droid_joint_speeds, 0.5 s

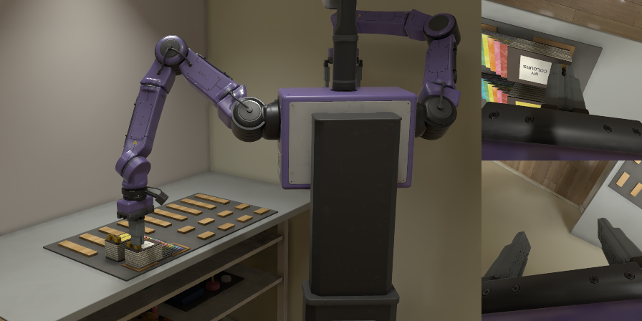R joints 143 19 60 81 102 113 -167, 483 -76 461, 0 0 -100, 0 100 0, 94. L joints 145 40 -80 127 83 -35 -90, 48 557 90, 0 0 -100, -81 59 0, 3. Torso joints 824. Base. Camera -1448 280 678, 97 -1 -24, -1 -100 -1

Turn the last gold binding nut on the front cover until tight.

[0.00, 0.00, 0.00, 0.00, 0.00, 0.01, -0.01, 0.00, 0.16, 0.01, -0.06, 0.01, -0.17, 0.13, -1.96, 0.93, -0.002, 0.000, 0.000, 0.000]
